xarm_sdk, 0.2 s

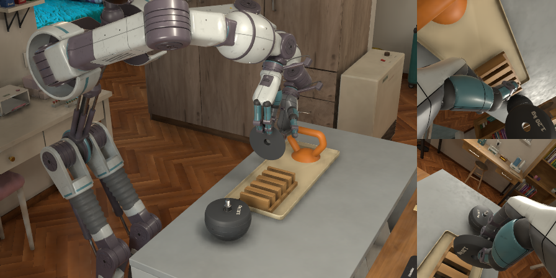R 650 62 251, 1 1 -100, 1 -100 -1, 10, tips 22 41 153, 34 71 155, 10 71 155. L 609 197 167, 1 -100 0, 0 0 100, 0, tips 89 -61 134, 30 -60 150, 7 -61 148. Base. Camera 1369 -1359 1004, -49 75 -45, 84 54 -3
right.set_servo_cartesian([650.5, 61.8, 251.1, -179.6, -0.5, 0.4])
right.set_gripper_position(70)
right.move_thumb(21.6, 40.6, 153.2)
right.move_index(33.9, 70.7, 154.6)
right.move_middle(9.8, 71.0, 155.0)
left.set_servo_cartesian([608.7, 197.1, 166.9, 89.9, 0.2, 0.5])
left.set_gripper_position(0)
left.move_thumb(88.9, -60.6, 133.6)
left.move_index(29.8, -59.5, 149.6)
left.move_middle(6.6, -61.0, 147.8)
base.move(0.0, 0.0, 0.0)

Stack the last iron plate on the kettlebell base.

right.set_servo_cartesian([638.7, 42.0, 287.9, -179.7, -0.4, 0.4])
right.set_gripper_position(0)
right.move_thumb(25.6, 71.6, 141.2)
right.move_index(30.8, 55.7, 148.5)
right.move_middle(7.8, 54.5, 146.5)
left.set_servo_cartesian([608.9, 157.0, 167.6, 90.0, 0.1, 0.5])
left.move_thumb(91.9, -61.1, 131.6)
left.move_index(29.8, -59.4, 149.2)
left.move_middle(6.6, -60.8, 147.7)
